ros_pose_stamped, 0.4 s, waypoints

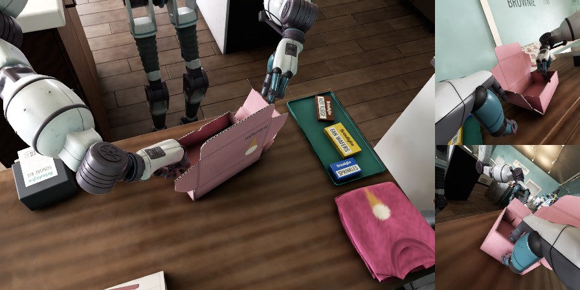R 676 -214 41, 5 25 -97, -18 95 24, 0, tips 25 47 152, 30 70 155, 9 57 77. L 583 107 104, 23 -41 -89, -84 39 -39, 35, tips 21 -20 153, 21 -96 155, 8 -54 93. Base. Camera 1097 -327 835, -48 26 -84, 42 91 4
right_pose: {position: {x: 0.6758, y: -0.2140, z: 0.0411}, orientation: {x: -0.087, y: 0.988, z: 0.126, w: 0.034}}
right_gripper: {position: 0.0000}
right_thumb: {thumb_x: 0.0250, thumb_y: 0.0467, thumb_z: 0.1516}
right_index: {index_x: 0.0301, index_y: 0.0698, index_z: 0.1547}
right_middle: {middle_x: 0.0088, middle_y: 0.0566, middle_z: 0.0774}
left_pose: {position: {x: 0.5829, y: 0.1069, z: 0.1041}, orientation: {x: 0.500, y: -0.833, z: 0.239, w: 0.008}}
left_gripper: {position: 0.0354}
left_thumb: {thumb_x: 0.0213, thumb_y: -0.0196, thumb_z: 0.1533}
left_index: {index_x: 0.0210, index_y: -0.0964, index_z: 0.1552}
left_middle: {middle_x: 0.0083, middle_y: -0.0545, middle_z: 0.0926}
base: {forward: 0.0000, left: 0.0000, turn_left: 0.000}

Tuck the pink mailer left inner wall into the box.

right_pose: {position: {x: 0.6744, y: -0.2141, z: 0.0257}, orientation: {x: -0.089, y: 0.988, z: 0.123, w: 0.026}}
right_thumb: {thumb_x: 0.0240, thumb_y: 0.0690, thumb_z: 0.1427}
right_index: {index_x: 0.0288, index_y: 0.0449, index_z: 0.1433}
right_middle: {middle_x: 0.0089, middle_y: 0.0561, middle_z: 0.0793}
left_pose: {position: {x: 0.5989, y: 0.0688, z: 0.1182}, orientation: {x: 0.374, y: -0.901, z: 0.217, w: -0.029}}
left_thumb: {thumb_x: 0.0214, thumb_y: -0.0190, thumb_z: 0.1533}
left_index: {index_x: 0.0221, index_y: -0.0962, index_z: 0.1542}
left_middle: {middle_x: 0.0083, middle_y: -0.0545, middle_z: 0.0927}
base: {forward: 0.0000, left: 0.0001, turn_left: 0.000}
